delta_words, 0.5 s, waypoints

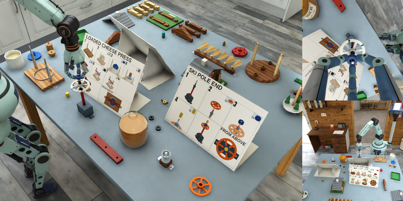R -336 923 1114, -1 100 0, -90 0 44, 21, tips 0 -20 145, 15 8 145, -16 9 145. Base. Camera 1169, 0 70 72, 100 0 0

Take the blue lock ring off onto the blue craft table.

R left 43 up 52 away 8 cw 18 close 15t500508497i490494495m510494495 B500500500
